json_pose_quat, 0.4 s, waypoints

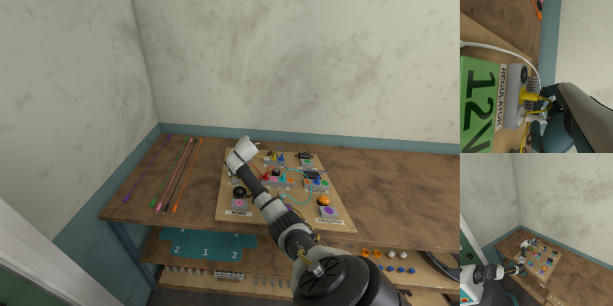R 544 -618 46, -4 -74 -67, 100 -9 5, 1, tips 18 35 106, 23 58 109, 6 45 63, -10 43 56, -22 42 51. Base. Head -41 34. Camera 90 -64 561, 59 -54 -60, -65 -76 4
{"arm": {"position": [0.544, -0.618, 0.046], "rotation": [0.290, 0.680, 0.609, -0.287], "gripper": 0.001, "thumb": [0.018, 0.035, 0.106], "index": [0.023, 0.058, 0.109], "middle": [0.006, 0.045, 0.063], "ring": [-0.010, 0.043, 0.056], "little": [-0.022, 0.042, 0.051]}, "base": [0.000, 0.000, 0.000], "head": [-0.712, 0.588]}

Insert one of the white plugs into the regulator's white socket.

{"arm": {"position": [0.545, -0.613, 0.043], "rotation": [0.288, 0.680, 0.610, -0.288], "gripper": 0.000, "thumb": [0.019, 0.043, 0.102], "index": [0.020, 0.048, 0.102], "little": [-0.021, 0.041, 0.052]}}
